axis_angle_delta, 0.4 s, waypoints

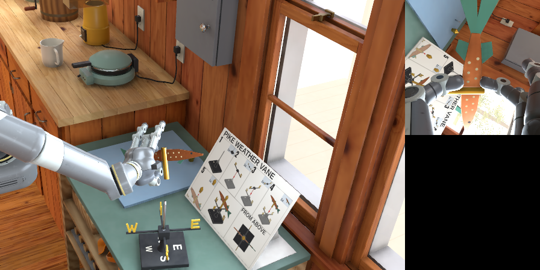R 508 -186 1043, 74 60 -30, 1 43 90, 26, tips 0 -27 158, 30 95 176, 0 23 161, -30 95 177. Base. Camera -104 -1378 1979, 46 71 -54, 86 -51 7

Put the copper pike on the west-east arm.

position: -4.8 -10.0 2.2; rotation: 0.97 -0.23 -0.09 28.3; gripper: 1.1; thumb: 0.0 1.6 -0.8; index: 0.0 0.0 0.0; middle: 0.0 -2.6 -1.6
base: 0.0 0.0 0.0
